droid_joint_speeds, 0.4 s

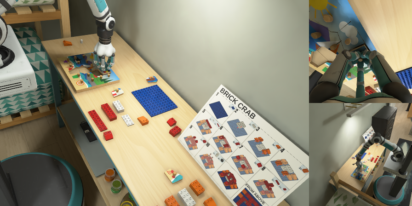R joints -21 48 103 -1 29 110, 545 187 49, 0 -1 -100, 2 -100 1, 8, tips 0 -11 146, 10 -3 146, 7 10 146, -8 11 146, -12 -4 146. Torso joints 715. Base. Camera 68 -768 792, 51 55 -67, 81 -56 16

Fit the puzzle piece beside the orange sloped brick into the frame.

[0.00, 0.07, -0.04, 0.00, -0.03, 0.00, 1.00, 0.000, 0.000, 0.000, 0.000, -0.003, 0.000, 0.000, 0.000, 0.000, 0.000, 0.000, 0.000, 0.000, 0.003, 0.000, 0.000, 0.000, 0.000, 0.000]
